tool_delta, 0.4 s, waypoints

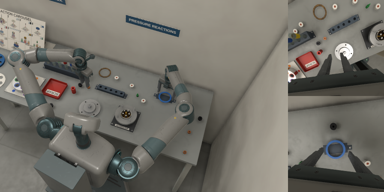R 256 1573 1088, -1 100 -1, 83 0 -56, 106. L -289 1427 1050, 0 100 -1, 80 -1 -60, 36. Base. Camera 1623, 5 83 56, 100 -6 0

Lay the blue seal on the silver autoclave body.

R502498501500502501500 L497477494501500505500 B500500500
